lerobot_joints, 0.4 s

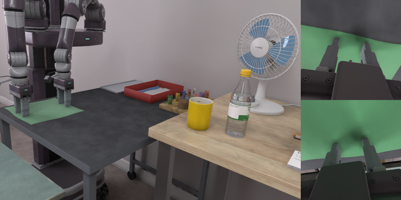R joints 41 42 54 83 -22 1 -108, 286 -385 14, -1 0 -100, 100 0 -1, 45. L joints -58 57 45 50 0 28 147, 289 -185 14, 0 0 -100, 100 -2 0, 45. Torso joints 819. Base. Camera 1325 -857 421, -58 76 -30, 78 62 7
{"right_j1.pos": 40.5, "right_j2.pos": 41.9, "right_j3.pos": 54.3, "right_j4.pos": 83.1, "right_j5.pos": -22.0, "right_j6.pos": 0.9, "right_j7.pos": -108.3, "right_grip.pos": 48, "left_j1.pos": -58.4, "left_j2.pos": 56.7, "left_j3.pos": 45.5, "left_j4.pos": 50.1, "left_j5.pos": 0.4, "left_j6.pos": 27.6, "left_j7.pos": 147.1, "left_grip.pos": 48, "t1.pos": 818.6, "forward.pos": 0.0, "left.pos": 0.0, "turn_left.pos": 0.0}

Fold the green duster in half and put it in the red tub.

{"right_j1.pos": 40.6, "right_j2.pos": 42.1, "right_j3.pos": 54.3, "right_j4.pos": 82.9, "right_j5.pos": -22.1, "right_j6.pos": 0.9, "right_j7.pos": -108.3, "right_grip.pos": 41, "left_j1.pos": -58.3, "left_j2.pos": 57.1, "left_j3.pos": 45.3, "left_j4.pos": 49.9, "left_j5.pos": 0.4, "left_j6.pos": 27.8, "left_j7.pos": 147.0, "left_grip.pos": 41, "t1.pos": 818.4, "forward.pos": 0.0, "left.pos": 0.0, "turn_left.pos": 0.0}
